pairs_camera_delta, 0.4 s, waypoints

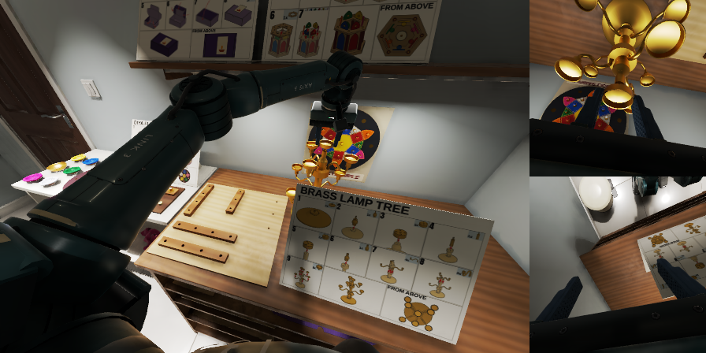R 498 96 107, 0 83 56, -91 -24 35, 110. L 192 -109 547, 13 56 82, -94 -18 27, 43. Base. Head 25 35. Camera 557, 0 -82 -57

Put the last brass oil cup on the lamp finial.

R: position x=+0 y=+0 z=+0 rotation rx=+0.8 ry=+0.1 rz=-0.2 | L: position x=+0 y=+5 z=+4 grip=-9 | base forward=+0 left=+0 turn_left=+0.0 | head pan=-0.1 tilt=+0.0
